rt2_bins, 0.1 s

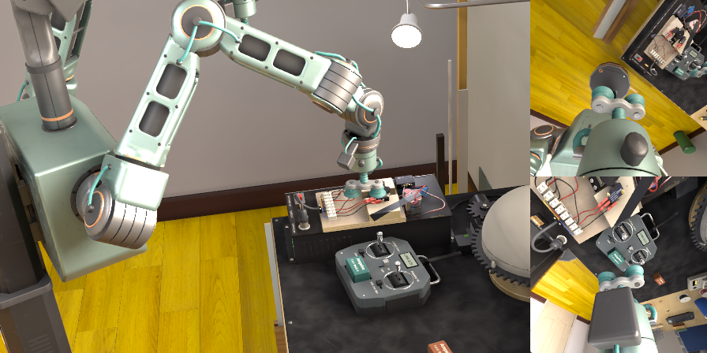R 524 -317 999, -1 0 -100, 80 -60 0, 40. L 459 -2 1230, 0 0 -100, 0 -100 0, 40. Camera -208 -1548 1925, 34 79 -52, 88 -46 -11

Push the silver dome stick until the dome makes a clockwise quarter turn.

1 128 128 128 128 128 128 0 128 128 128 128 128 128 0
